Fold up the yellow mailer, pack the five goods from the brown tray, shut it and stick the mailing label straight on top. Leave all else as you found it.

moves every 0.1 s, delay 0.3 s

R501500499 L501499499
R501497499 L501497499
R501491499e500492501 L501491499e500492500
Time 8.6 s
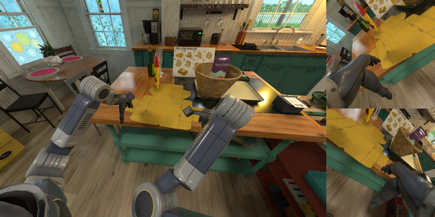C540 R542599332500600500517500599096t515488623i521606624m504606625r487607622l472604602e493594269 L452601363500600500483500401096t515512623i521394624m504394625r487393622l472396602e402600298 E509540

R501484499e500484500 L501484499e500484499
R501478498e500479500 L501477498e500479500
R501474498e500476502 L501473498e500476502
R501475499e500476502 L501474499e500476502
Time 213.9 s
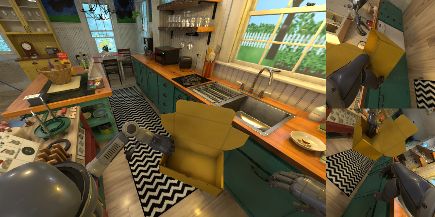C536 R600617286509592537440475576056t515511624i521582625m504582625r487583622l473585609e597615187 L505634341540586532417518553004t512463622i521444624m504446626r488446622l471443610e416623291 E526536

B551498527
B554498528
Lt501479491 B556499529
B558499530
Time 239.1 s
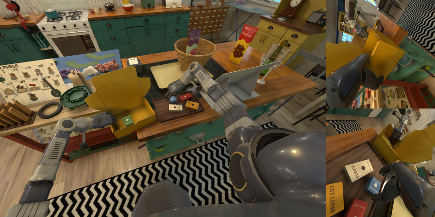C552 R517649392489597521409499457067t515506625i524587626m506588626r490540566l478540559e563591323 L420654344501589545408518466003t511463621i521444624m504445626r487444622l471444610e397619239 E483551

R499509500t500501500i500500499m500499500r499500500l501499500
R500503499t500496500m500501500r500500501l500499501
Ri500502500
Rl500500501
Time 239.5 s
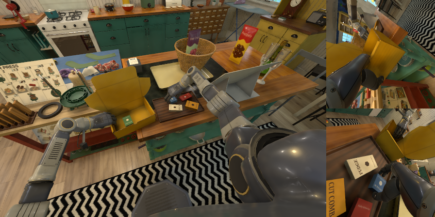C552 R516655394489597521409499458058t515513624i524586626m506585625r490540565l479540558e558591324 L420654344501589545408518466003t511463621i521444624m504445626r487444622l471444610e397619239 E483551

R500500499
hold
Rt500505500i500496500m500495500
hold
Ri500496500m500495500
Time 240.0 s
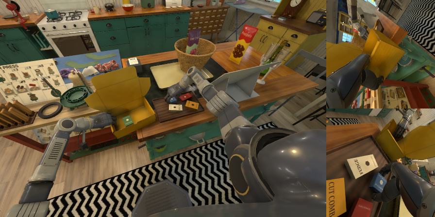C552 R516655394489597521409499458065t515507625i523587626m506587625r490540566l479539560e558591324 L420654344501589545408518466003t511463621i521444624m504445626r487444622l471444610e397619239 E483551

Rt500504500i500495500m500495500
Rt500504500m500495500
Ri500495500m500495500
Rt500504500i500495500m500495500
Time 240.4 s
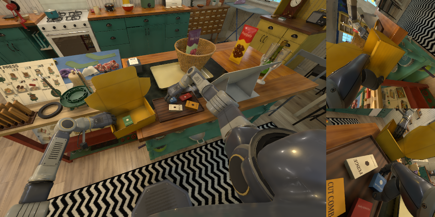C552 R516655394489597521409499458056t515512625i523584626m506582625r490540566l479539560e558591324 L420654344501589545408518466003t511463621i521444624m504445626r487444622l471444610e397619239 E483551

Rt500499500i500495500m500499500
Ri500495500
Ri500495500
Ri500495500
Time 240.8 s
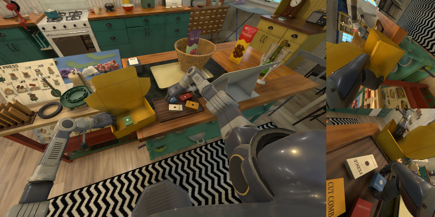C552 R516655394489597521409499458048t515514625i523579626m506577626r490540566l479539560e558591324 L420654344501589545408518466003t511463621i521444624m504445626r487444622l471444610e397619239 E483551

Rt500504500i500498500m500498500 Lt501479491
Rt500511499i500496499m500495499r500500498l500501498
Rt501518498i500493499m500492498r500500497l501500497
Rt501518497i499491498m500492497l501500497
